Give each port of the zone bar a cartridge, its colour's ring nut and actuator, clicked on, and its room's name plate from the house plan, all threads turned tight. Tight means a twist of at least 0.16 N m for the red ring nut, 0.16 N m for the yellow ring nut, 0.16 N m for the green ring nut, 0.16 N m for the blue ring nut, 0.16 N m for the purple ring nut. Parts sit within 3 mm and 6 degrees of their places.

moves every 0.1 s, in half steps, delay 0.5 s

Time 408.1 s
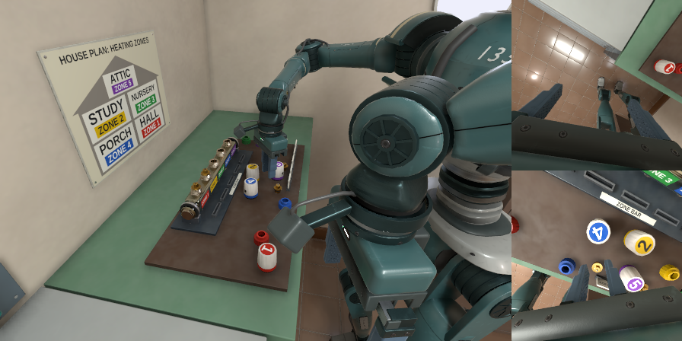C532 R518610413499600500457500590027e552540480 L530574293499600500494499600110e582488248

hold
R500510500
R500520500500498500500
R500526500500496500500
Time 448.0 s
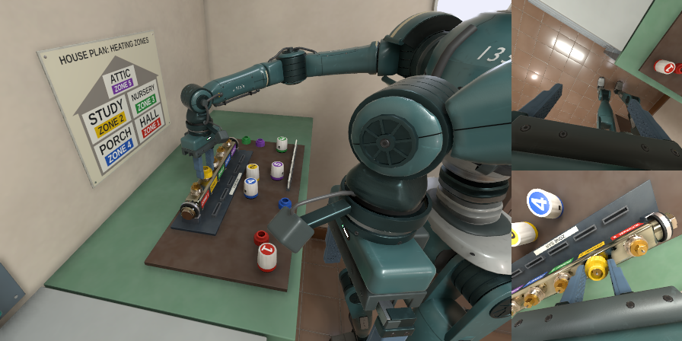C532 R469605409499600499436499424036e532542451 L530574293499600500494500600110e582488248

R500500500500618500500
R500500500500610500500
R500500500500570500500
hold
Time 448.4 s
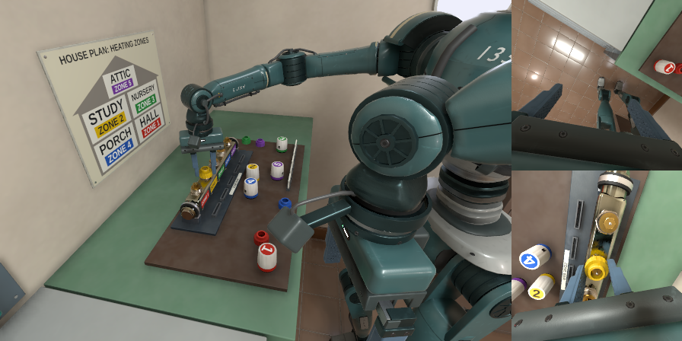C532 R469605409499600499400499496036e532542451 L530574293499600500494500600110e582488248

hold
hold
R500500500500500500510
R500500500500500500509
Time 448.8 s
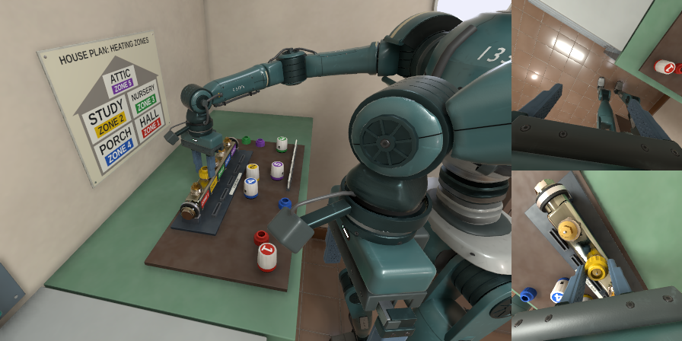C532 R468605409499600499422500563036e532542451 L530574293499600500494500600110e582488248

hold
hold
R500500500500476500500
R500500500500432500500
R500500500500396500500
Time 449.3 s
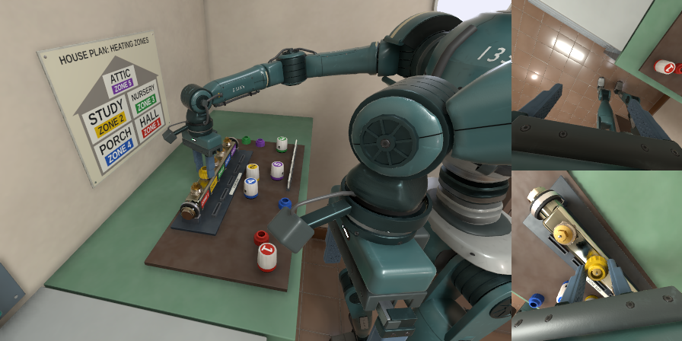C532 R469605409499600499423500564043e532542450 L530574293499600500494500600110e582488248

R500500500500384500500
R500500500500384500500
R500500500500386500500
R500500500500386500500
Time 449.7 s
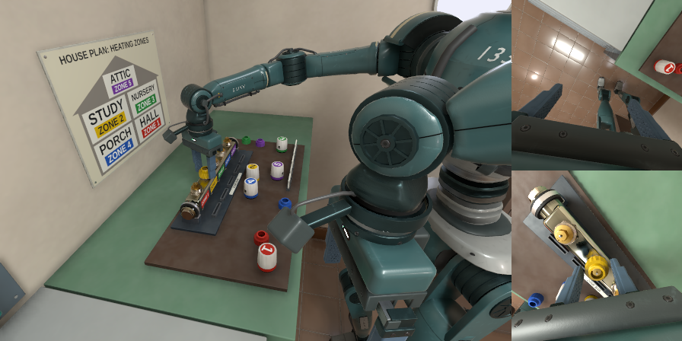C532 R469605409499600499416500555045e532542450 L530574293499600500494499600110e582488248

R500500500500382500500
R500500500500384500500
R500500500500384500500
R500500500500386500500
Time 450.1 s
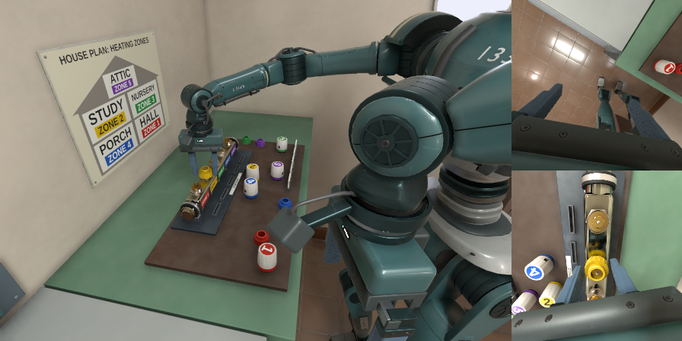C532 R468605409499600499403499476045e532541451 L530574293499600500494499600110e582488248

R500500500500384500500
R500500500500384500500
R500500500500384500500
R500500500500386500500
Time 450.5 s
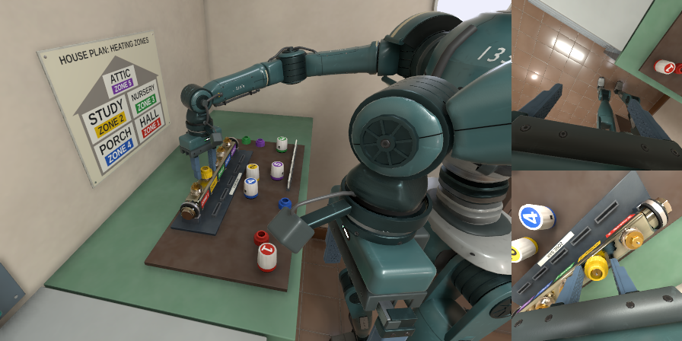C532 R468605409499600499453499412045e532541451 L530574293499600500494500600110e582488248

R500500500500384500500
R500500500500384500500
R500500500500382500500
R500500500500382500500
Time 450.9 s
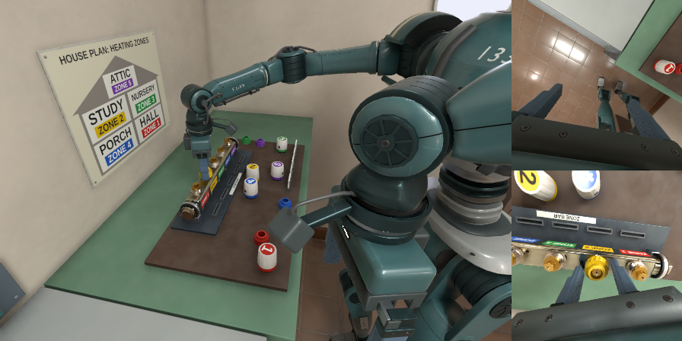C532 R469605409499600499533499406045e531541450 L530574293499600500494500600110e582488248

R500500500500386500500
R500500500500386500500
R500500500500384500500
R500500500500382500500
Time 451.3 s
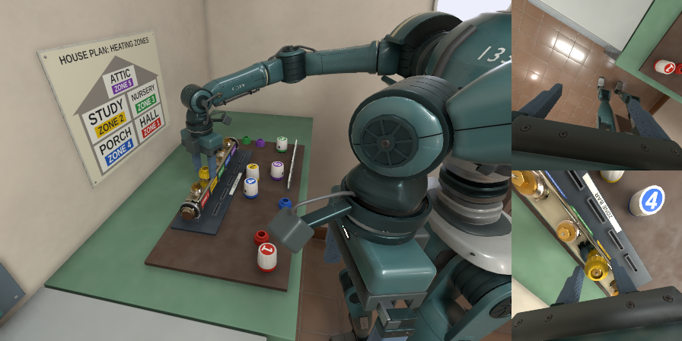C532 R469606409499600499592500462045e531540450 L530574293499600500494500600110e582488248

R500500500500384500500
R500500500501382498500
R500500500501384498500
R498500499500384500500
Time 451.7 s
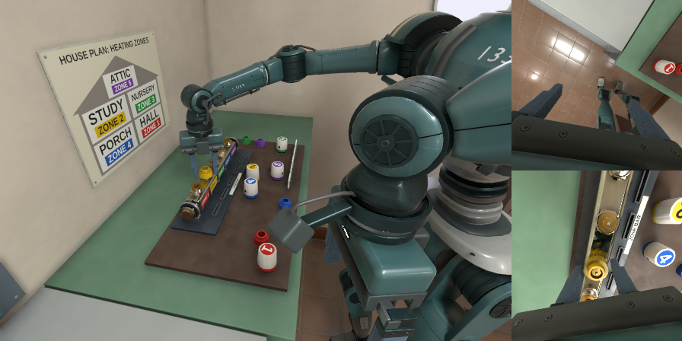C532 R469606409499600499591501542045e531540451 L530574293499600500494500600110e582488248

R500500500500384500500
R500500500500408500500
R500500500500454500500
hold
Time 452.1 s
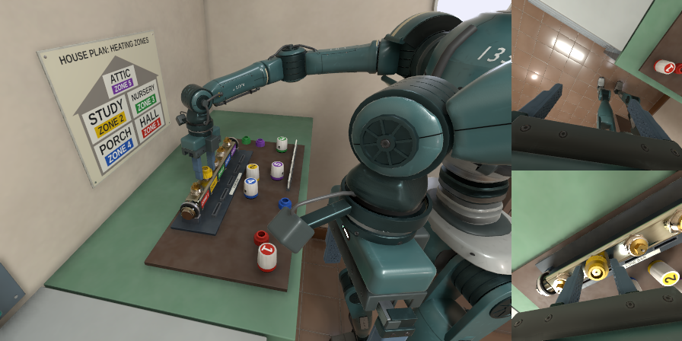C532 R469605409499600499529501596045e531540450 L530574293499600500494500600110e582488248

hold
R500500500500500500460
R500500500500500500460
R500500500500500500460
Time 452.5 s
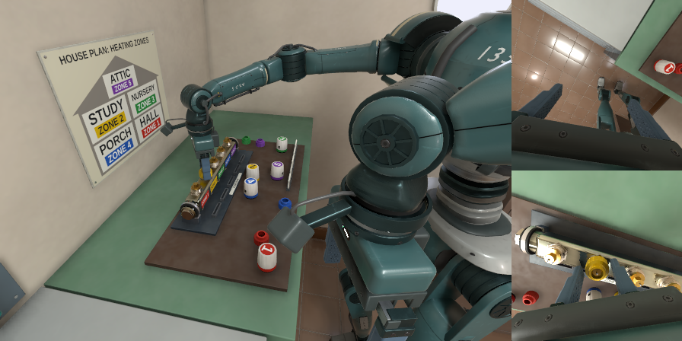C532 R468605409499600499460500592045e531539450 L530574293499600500494500600110e582488248

R500500500500502500490
R500500500500508500490
R500500500500546500490
R500500500500588500500
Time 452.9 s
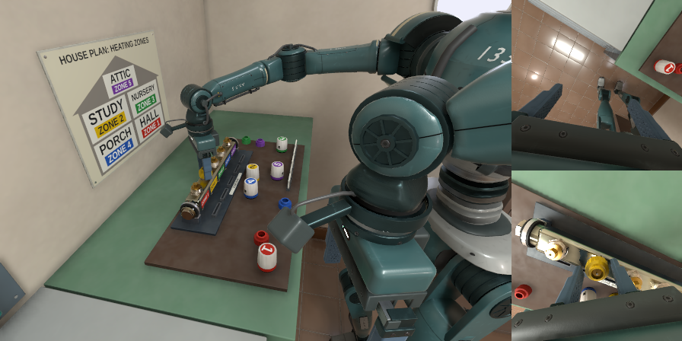C532 R468605409499600499458500591038e531539450 L530574293499600500494500600110e582488248

R502500501500610500500
R502500501500616500500
R502500501500618500500
R502500501500616500500
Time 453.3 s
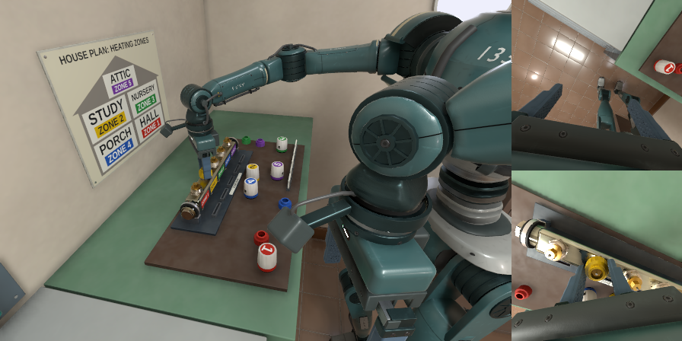C532 R468605409499600499463500593037e531539450 L530574293499600500494500600110e582488248

R502500501500616500500e498496499
R503500499500618500500
R503500499500618500500
R501500498500616500500
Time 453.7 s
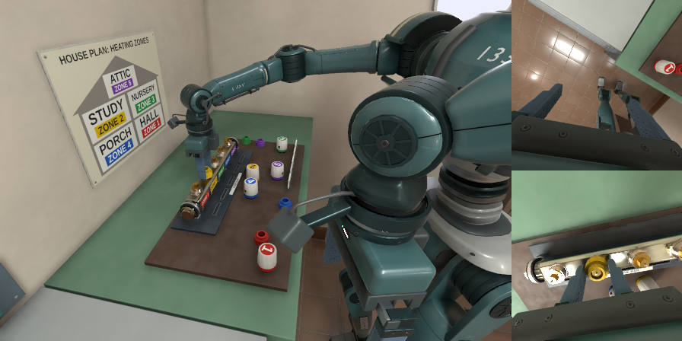C532 R468605409499600500539501592037e531540450 L530574293499600500494500600110e582488248

R501500498500616500500
R501500498500616500500
R501500498500616500500
R501500498502618501500
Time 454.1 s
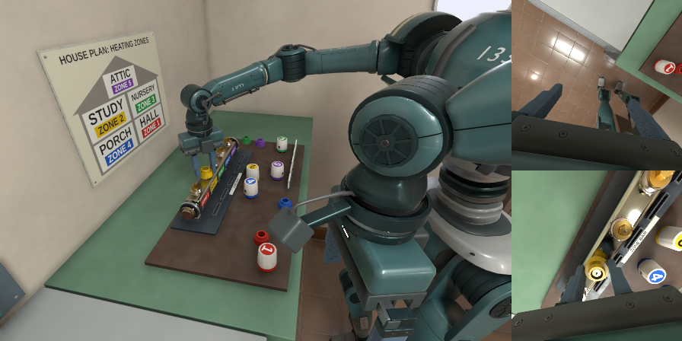C532 R468606409500600499595501532037e531540450 L530574293499600500494500600110e582488248

R501500498502618501500
R501500498502616501500
R501500498502616501500
R501500498502616501500
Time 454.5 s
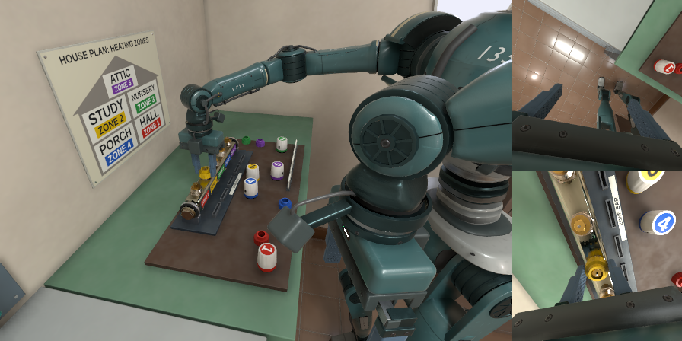C532 R469606409500600499588500452037e531540451 L530574294499600500494500600110e582488248

R501500498502616501500
R500500500502616501500
R500500500502616501500
R498500499502618501500
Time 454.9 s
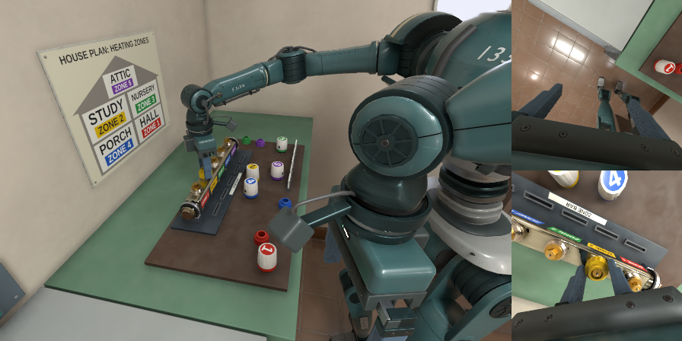C532 R469606409500600499523499403037e532541451 L530574294499600500494500600110e582488248

R498500499501616498500e497496495
R500500500501614498500
R500500500501616498500
R500500500501618498500
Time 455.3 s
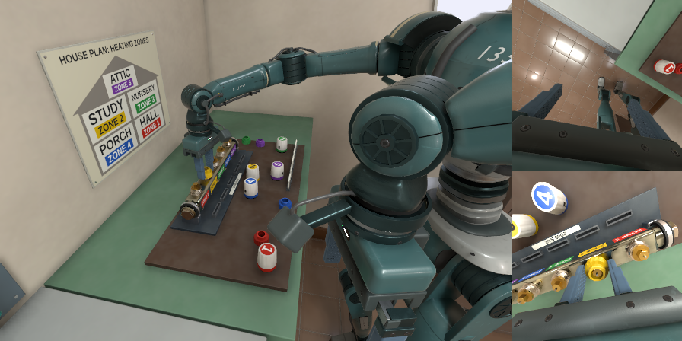C532 R469606409499600499443498418037e532542451 L530574293499600500494500600110e582488248

R500500500501618498500
R500500500501608498500
R500500500501570498500
hold
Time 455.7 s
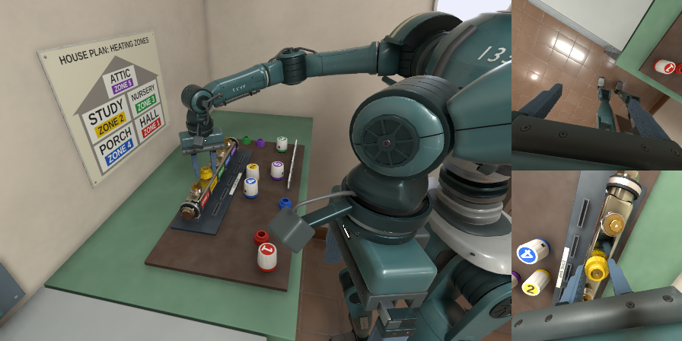C532 R469606409499600499401499486037e532542451 L530574293499600500494500600110e582488248

hold
hold
R500500500500500500510
R500500500500500500508
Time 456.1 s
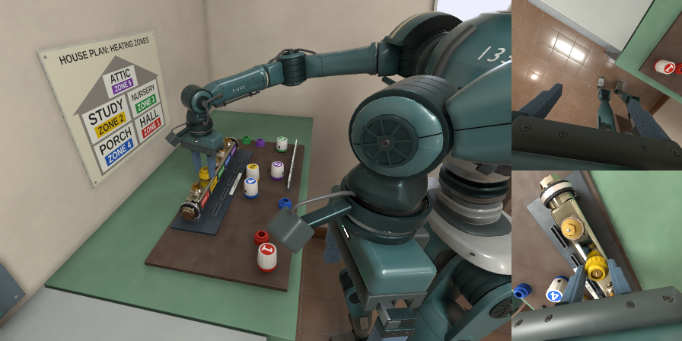C532 R468606409499600499421499561037e532543450 L530574293499600500494500600110e582488248

hold
hold
R500500500498476499500
R500500500500432500500
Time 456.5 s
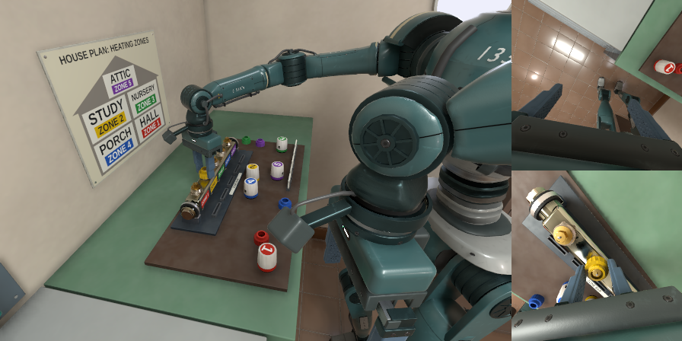C532 R468606409499600500424500564038e532543450 L530574293499600500494500600110e582488248

R500500500500398500500
R500500500500386500500
R500500500500384500500
R502500501500386500500
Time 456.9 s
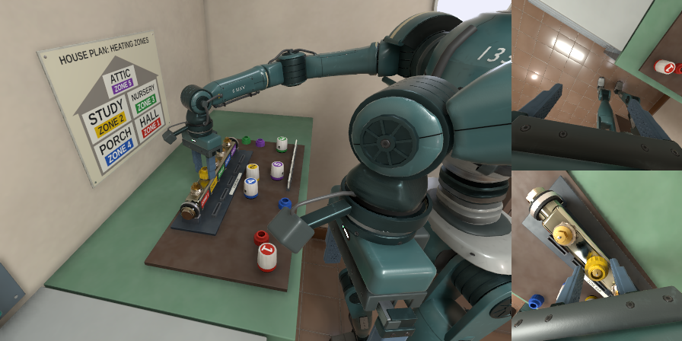C532 R468606409499600500423500563045e532543450 L530574293499600500494499600110e582488248

R502500501500386500500
R500500500500384500500
R500500500500384500500
R500500500500384500500
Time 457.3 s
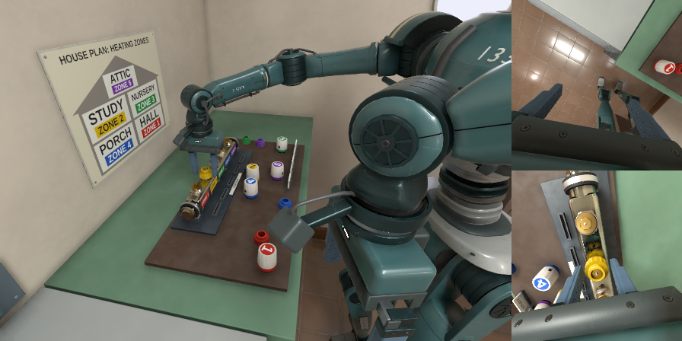C532 R468606409499600499400499497045e532542450 L530574293499600500494499600110e582488248

R500500500500384500500
R500500500500384500500
R500500500500384500500
R502500501500384500500
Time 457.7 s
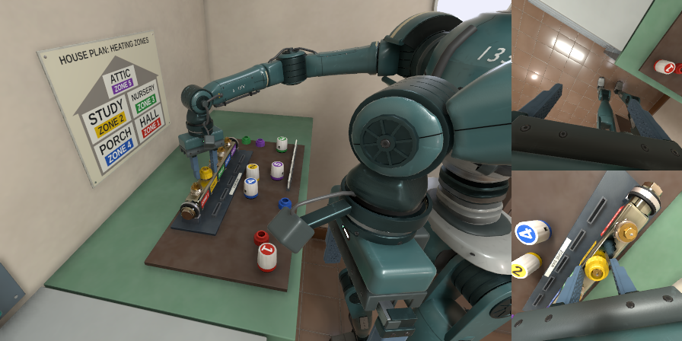C532 R469606409499600499434499425045e532542450 L530574293499600500494500600110e582488248

R500500500500382500500
R499500502500384500500
R500500500500384500500
R500500500500386500500
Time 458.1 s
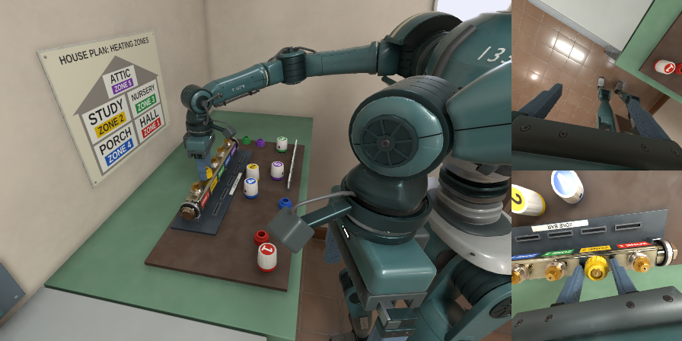C532 R469606409499600499511499401045e531541450 L530574293499600500494500600110e582488248

R500500500500384500500
R498500499500384500500
R500500500500410500500
R500500500500454500500
